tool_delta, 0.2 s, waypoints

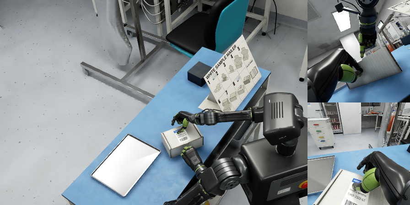R -43 1487 1193, -64 75 -15, -41 -16 90, 27, tips 9 14 125, 15 69 125, 7 43 75, -10 41 66, -21 39 59. L 9 1542 1084, -36 54 76, 33 84 -44, 0, tips 10 -44 123, 17 -49 125, 7 -45 63, -10 -43 56, -22 -41 51. Base. Camera 1593, -8 73 68, 99 11 0

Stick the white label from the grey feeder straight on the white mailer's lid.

R493506512499500500490t506509499i500500500m500500500r500500500l500500500 L500500500t509470483i506530482m500500500r500500500l501501501 B500500500
